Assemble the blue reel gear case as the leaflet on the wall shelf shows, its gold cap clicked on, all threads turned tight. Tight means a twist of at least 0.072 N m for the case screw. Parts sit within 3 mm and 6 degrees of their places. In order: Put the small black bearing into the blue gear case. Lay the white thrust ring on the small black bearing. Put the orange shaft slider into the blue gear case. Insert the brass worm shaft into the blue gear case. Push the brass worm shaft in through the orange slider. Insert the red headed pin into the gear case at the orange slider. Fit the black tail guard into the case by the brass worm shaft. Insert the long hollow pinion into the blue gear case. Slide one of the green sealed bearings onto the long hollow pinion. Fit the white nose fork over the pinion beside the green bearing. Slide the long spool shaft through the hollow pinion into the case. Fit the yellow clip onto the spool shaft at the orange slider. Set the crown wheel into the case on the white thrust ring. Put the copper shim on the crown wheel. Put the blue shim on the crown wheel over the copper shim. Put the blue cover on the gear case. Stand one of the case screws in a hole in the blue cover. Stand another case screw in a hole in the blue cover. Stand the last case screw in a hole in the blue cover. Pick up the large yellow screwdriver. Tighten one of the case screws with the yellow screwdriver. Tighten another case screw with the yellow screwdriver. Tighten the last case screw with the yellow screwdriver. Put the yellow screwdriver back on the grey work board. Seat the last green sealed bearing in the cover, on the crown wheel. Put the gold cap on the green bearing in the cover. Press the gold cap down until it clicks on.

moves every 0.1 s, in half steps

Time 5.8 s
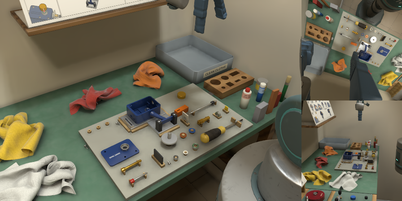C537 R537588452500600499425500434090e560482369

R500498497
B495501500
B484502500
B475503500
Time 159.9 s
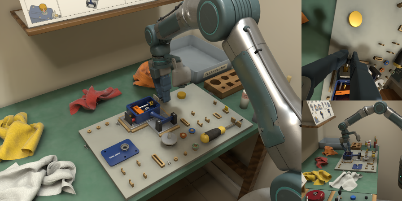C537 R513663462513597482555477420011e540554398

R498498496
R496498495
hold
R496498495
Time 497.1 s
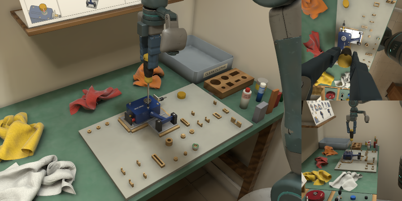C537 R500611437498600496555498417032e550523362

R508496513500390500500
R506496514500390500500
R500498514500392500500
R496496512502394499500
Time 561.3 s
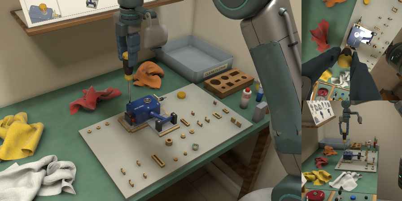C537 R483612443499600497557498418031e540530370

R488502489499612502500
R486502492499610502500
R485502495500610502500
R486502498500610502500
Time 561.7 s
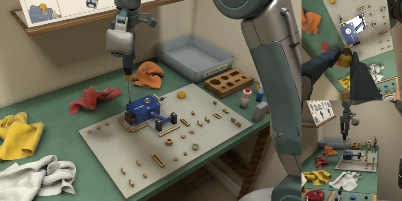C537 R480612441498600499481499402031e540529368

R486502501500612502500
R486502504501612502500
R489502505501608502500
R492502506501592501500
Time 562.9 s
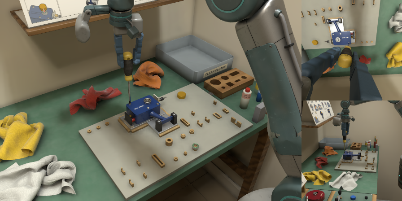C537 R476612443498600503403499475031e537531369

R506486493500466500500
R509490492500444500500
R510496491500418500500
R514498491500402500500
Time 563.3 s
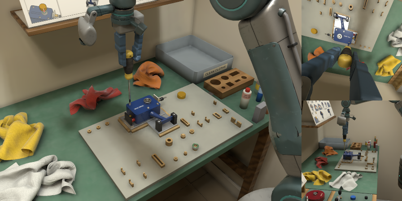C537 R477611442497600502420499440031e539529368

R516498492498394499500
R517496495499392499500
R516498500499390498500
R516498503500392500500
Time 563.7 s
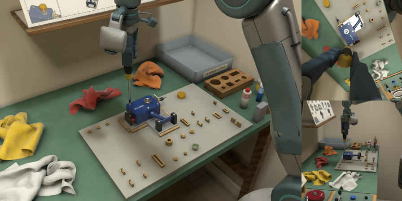C537 R481611441497600499486498401031e540529368

R515498504500392500500
R514496507500392498500
R512496509500390498500
R510498511500390500500
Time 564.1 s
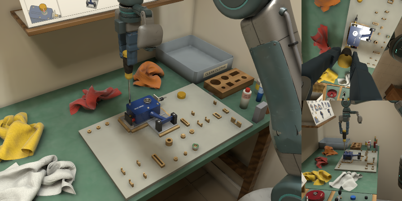C537 R483611443499600496561498421031e540530370

R506498512500390500500
R503496513502392499500
R501496513502392499500
R498498513500394500500
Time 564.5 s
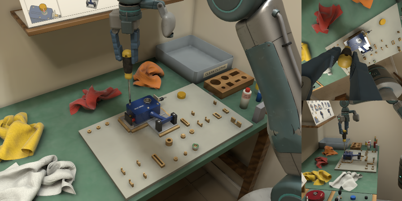C537 R484611446502600496599497488031e539532373

R497498510500408500500
R496498506502430500500
R498498502502460502500
hold
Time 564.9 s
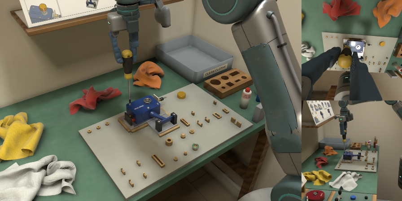C537 R483611448503600498592498539031e537534374

R503504499500502500500
R502508496500510500500
R503508493500532500500
R507504488500556500500
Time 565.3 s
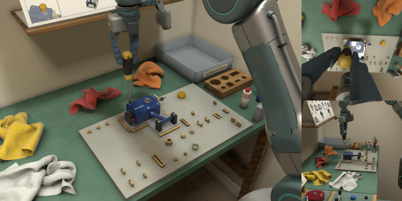C537 R483612448503600497594498535031e538533374

R507502485500582500500
R503502482498600500500
R500502482498608500500
R499502482498610500500
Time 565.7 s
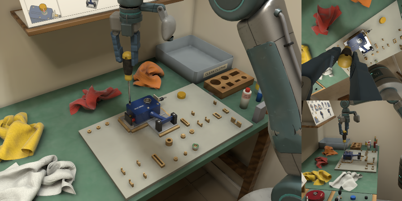C537 R484613445501600497593498464031e539531371

R495502482498612501500
R492502484498612501500
R490502487499610501500
R488502489499610502500
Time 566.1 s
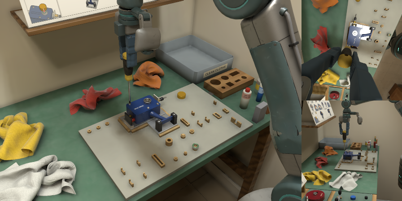C537 R482613442498600498539499408031e540530369

R486502492499610502500
R485502495500612502500
R486502498500612502500
R486502501500610502500
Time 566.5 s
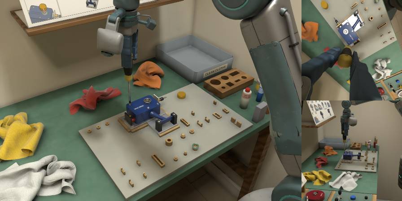C537 R479613441497600500461499408031e539529368

R488502503501610502500
R489502505501608502500
R492502506501594501500
R495502504502572501500
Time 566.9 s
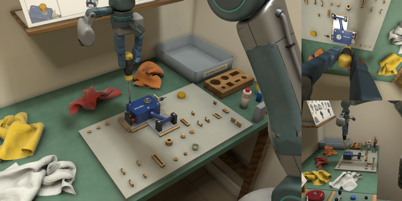C537 R477613443498600502409499459031e538530369

R499502502502542501500
hold
hold
hold
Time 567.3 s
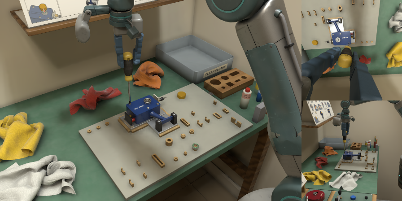C537 R476613443498600503403499476031e537531369

R502494499500494500500
R503488497500486500500
R506486493500466500500
R507492492500444500500
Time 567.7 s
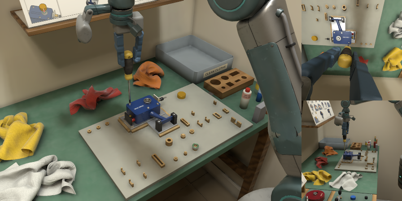C537 R477611443498600503406499465031e538530368

R510496491500418500500
R514498491498400499500
R516496492498394499500
R517496495499392499500
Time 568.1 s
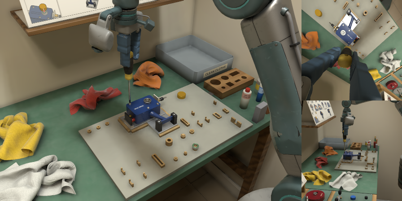C537 R479611441497600500449499414031e540529368

R518496499500392500500
R518498502500392500500
R515498504500392498500
R514498507500390498500
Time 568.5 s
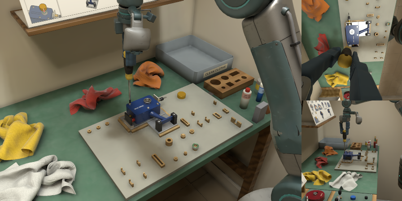C537 R482611442498600497535498406031e541529369

R512496509500390500500
R510496512500392500500
R506498512501392498500
R502498514502390499500
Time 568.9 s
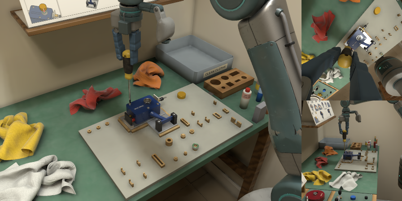C537 R484611444501600496587498450031e540531371

R501498513500390500500
R498496513500394500500
R497498510500410500500
R496496506502430500500
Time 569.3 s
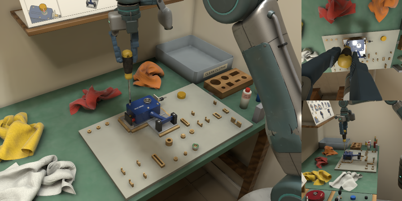C537 R483611448503600497597497522031e538533374

R498498502502460502500
R500500500
R503504499500502500500
R502508496500506500500
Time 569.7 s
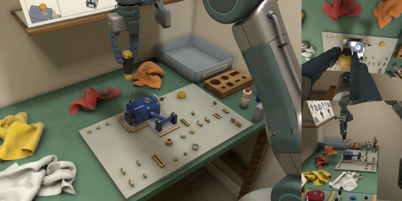C537 R483612448503600497592498538031e538534374

R502506496
hold
hold
hold
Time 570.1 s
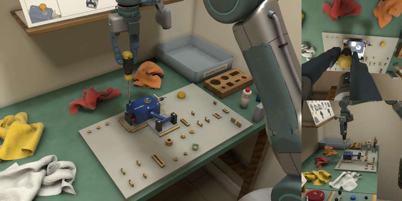C537 R483612448503600498593498537031e538533374

R503504493500528500500
R504504489500556500500
R505502485500584500500
R503502482498600500500
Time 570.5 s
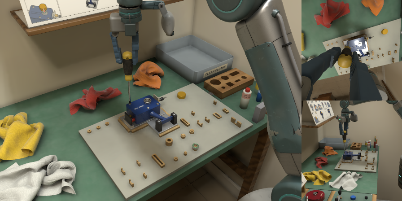C537 R484613446502600497600498493031e539532373

R502502482498608500500
R499502482498610500500
R495502482498612501500
R492502484498612501500
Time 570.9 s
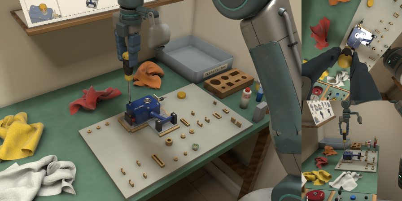C537 R483613443499600497572499431031e540530370

R490502487499610501500
R488502489499610502500
R486502492499610502500
R485502493500612502500
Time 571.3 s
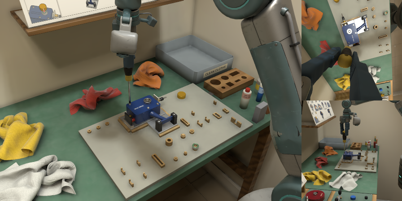C537 R481613441498600499491499400031e540529368

R486502498500612502500
R486502501500610502500
R486502504501610502500
R489502505501608502500
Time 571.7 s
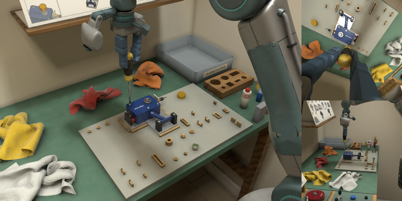C537 R477613442498600502422499437031e538530368

R492502506501594501500
R495502504501572503500
R499502502499542502500
hold
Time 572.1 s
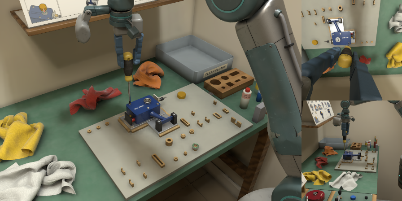C537 R476613443498600503403499476031e537531369

hold
R501502496500500500500
hold
hold
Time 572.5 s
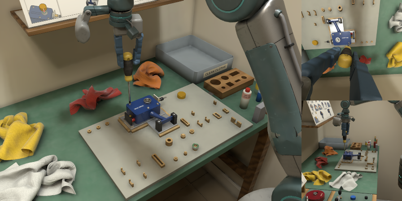C537 R476613443499600503403499476031e537531369

R502494499500494500500
R503488497500486500500
R506486493500466500500
R509492492500444500500
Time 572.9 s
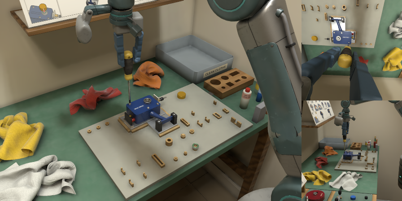C537 R477611442498600503409499459031e538530368

R512496492500418500500
R514498491498400499500
R516496492498394499500
R517496495499392499500
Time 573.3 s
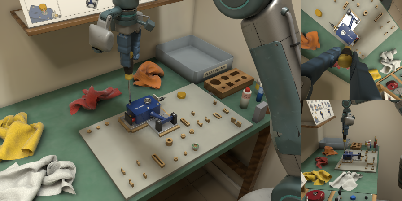C537 R479611441497600500449499414031e540529368

R516496500500392500500
R515498501500392500500
R515498504500392498500
R514498507500390498500
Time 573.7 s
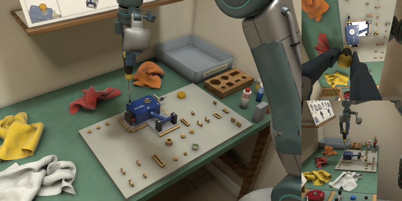C537 R482611442498600497534498406031e541529369

R512496509500390500500
R510496512500390500500
R507498513501392498500
R503498513502392499500
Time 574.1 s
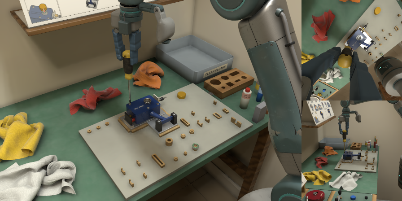C537 R484611444500600496587498450031e540531371

R501498513500392500500
R498496513500394500500
R497498510500408500500
R496496506502428500500
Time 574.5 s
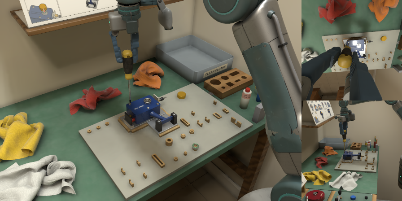C537 R483611448503600496597498523031e538533374

R498498502502460500500
hold
R501504498500502500500
R502510496499510502500
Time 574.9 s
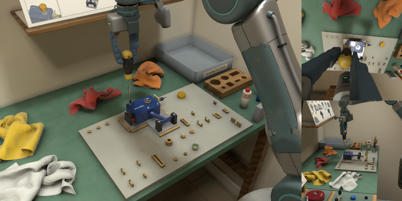C537 R483612448504600498592497539031e537534374

R505508493499532502500
R507504488500556500500
R505502485498582499500
R503502482498600500500
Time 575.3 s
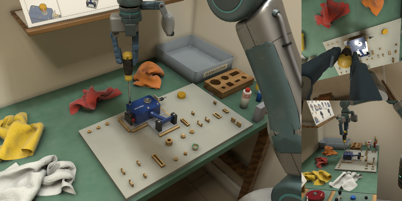C537 R484613446502600497600498502031e539532373

R502502482498608500500
R499502482498610500500
R495502482498610501500
R492502484498610501500
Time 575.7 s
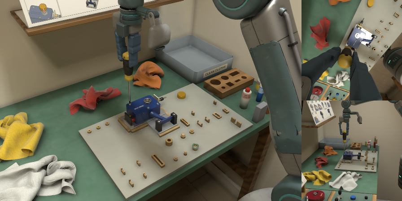C537 R483613443499600498565499424031e540530370

R489502486499610501500
R488502489499612502500
R486502492499612502500
R487502495500610502500
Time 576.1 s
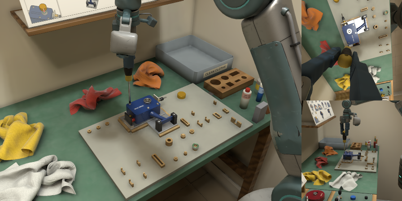C537 R480613441498600499490499400031e540529368

R486502498500610502500
R486502501500610502500
R486502504501612502500
R489502505501608502500
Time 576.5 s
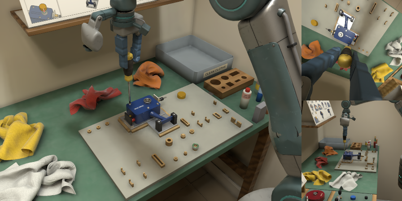C537 R477613442498600502422500438031e538530368

R493502504500592503500
R495502504501572503500
R499502502499542502500
R500502500500516500500
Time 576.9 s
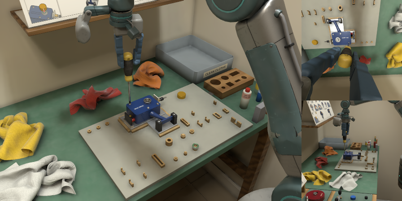C537 R476613443498600503403499476031e537531369

hold
hold
R503494497500494500500
R503488497500486500500
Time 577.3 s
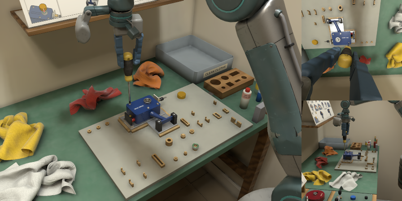C537 R476613443498600503404499473031e537530369

R506488493500466500500
R507492492500444500500
R510496491498418499500
R514496491498400499500
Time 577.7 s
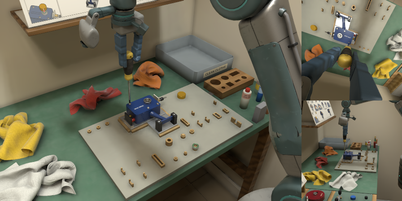C537 R478612441497600501426499433031e539529368

R516496492500394500500
R517496495500392500500
R518498499499392498500
R516498503499392498500
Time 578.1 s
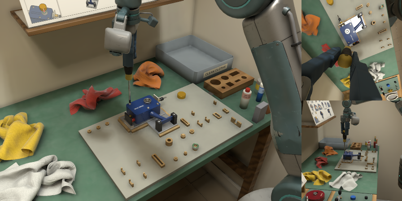C537 R481612441497600499486498401031e540529368

R515498506500392500500
R514496507500390500500
R512496509500390498500
R510496512501390498500
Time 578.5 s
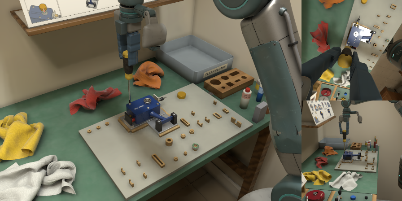C537 R484611443499600496569498427031e540530370

R506498512500392500500
R503498513500392500500
R501498513502392499500
R498498513502394499500
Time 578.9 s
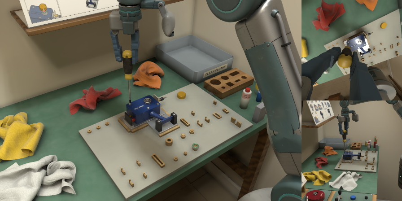C537 R484612446503600496600497497031e539532373

R497496510500408500500
R496496506500428502500
R498498502502460500500
R501500498502486501500
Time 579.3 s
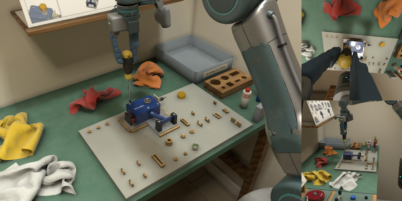C537 R483612448504600498592497540031e537534374

R501504498500502500500
R503508497500510500500
R505508493500532500500
R507504488500556500500
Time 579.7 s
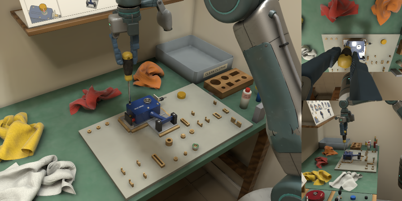C537 R483613447502600498597498525031e538533373

R507502485498582499500
R503502482498600500500
R500502482498608500500
R499502480498610500500
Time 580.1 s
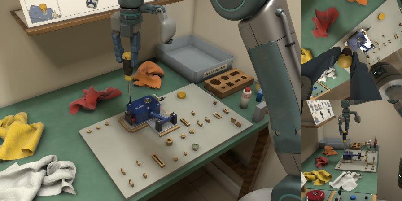C537 R484613444500600497590499455031e540531371

R495502482498612501500
R492502484498612501500
R490502487497610500500
R488502489499610502500
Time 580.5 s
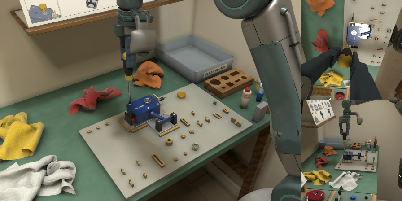C537 R482613442498600498530499405031e540530369

R487502490499612502500
R485502493500612502500
R486502498498610502500
R486502501498610502500
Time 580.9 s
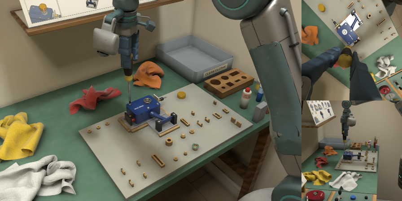C537 R479613441497600500453499412031e539529368

R488502503501610502500
R489502505501608502500
R492502506501594501500
R495502504499574502500
